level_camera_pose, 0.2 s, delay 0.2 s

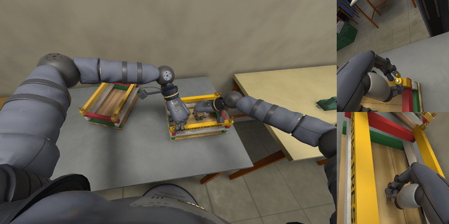R 167 596 391, -1 100 1, -90 -1 44, 0, tips 15 42 124, 23 50 125, 7 49 125, -10 42 56, -22 42 51. L 30 496 287, 0 100 0, -53 1 85, 16, tips 20 -30 125, 23 -64 126, 6 -60 125, -10 -40 65, -21 -39 59. Base. Camera 624, 0 81 59, 100 0 0
R542649348499600501410499544000t500500500i500500500m500500500r500500500l500500500 L507624322500600500447501585016t500500500i500500500m500500500r500500500l500500500 B500500500

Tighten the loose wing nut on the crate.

R543654347500600500410501544000t501513495i498493498m499496497l501499501 L508624322500600500504500600000t496484495i499509498m500504498r500500495l501500496
